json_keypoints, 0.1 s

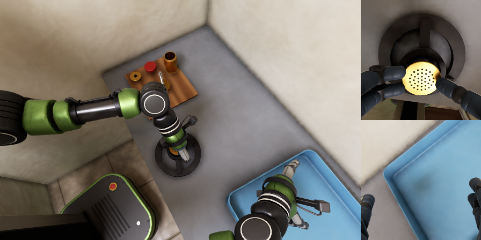R 655 -432 972, 57 -36 -74, -69 -69 -21, 126, tips 0 -75 146, 12 74 147, -12 74 147. L 519 -109 877, 0 0 -100, -12 -99 0, 36, tips 0 27 129, 12 -26 131, -12 -27 131. Base. Camera 428 -285 1522, 24 34 -91, 75 -66 -5
{"right": {"points": [586.4, -389.1, 1060.5, 705.9, -381.5, 987.0, 604.5, -482.4, 957.0], "thumb": [0.0, -74.9, 145.6], "index": [11.5, 73.6, 146.7], "middle": [-11.5, 73.6, 146.7]}, "left": {"points": [519.9, -109.0, 996.8, 516.2, -136.4, 876.7, 522.7, -80.7, 876.9], "thumb": [0.0, 26.7, 129.3], "index": [11.5, -26.5, 130.6], "middle": [-11.5, -26.6, 130.5]}, "base": [0.0, 0.0, 0.000]}

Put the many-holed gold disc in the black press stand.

{"right": {"points": [586.4, -389.1, 1060.5, 705.9, -381.6, 987.0, 604.5, -482.4, 957.0]}, "left": {"points": [519.8, -108.6, 981.8, 517.2, -128.8, 861.7, 522.0, -87.7, 861.8], "thumb": [0.0, 22.9, 128.0], "index": [11.5, -23.6, 129.8], "middle": [-11.5, -23.6, 129.8]}, "base": [0.1, 0.0, 0.000]}
